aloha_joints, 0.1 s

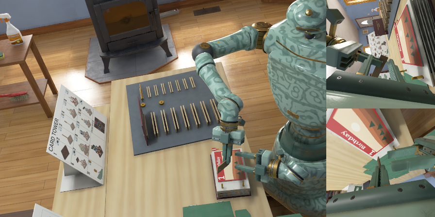R joints 113 14 -105 88 94 -64 76, 607 32 151, 45 29 -85, -42 90 9, 3. L joints 34 17 -14 100 104 -67 33, 572 60 142, 39 -91 -11, 31 24 -92, 44. Torso joints 248. Base. Camera 1203 674 1257, -37 -64 -67, -77 62 -16
[0.586, 0.292, -0.248, 1.750, 1.811, -1.170, 0.576, 0.40, 1.973, 0.241, -1.833, 1.544, 1.649, -1.116, 1.322, 0.03, 0.248, 0.000, 0.000, 0.000]

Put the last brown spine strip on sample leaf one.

[0.758, 0.290, -0.290, 1.577, 1.928, -1.302, 0.412, 0.40, 1.987, 0.317, -1.875, 1.710, 1.425, -1.089, 1.667, 0.00, 0.248, 0.000, 0.000, 0.000]
